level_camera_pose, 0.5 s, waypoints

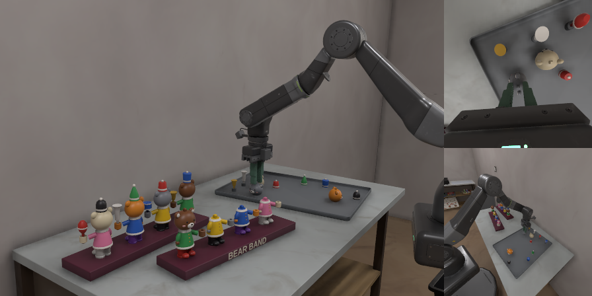R 126 400 1387, 0 100 0, 68 0 73, 20. Base. Camera 458, 0 21 98, 100 -2 0
R531600597500600500568500573020 B500500500

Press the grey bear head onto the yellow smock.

R532600597500600500568500573000
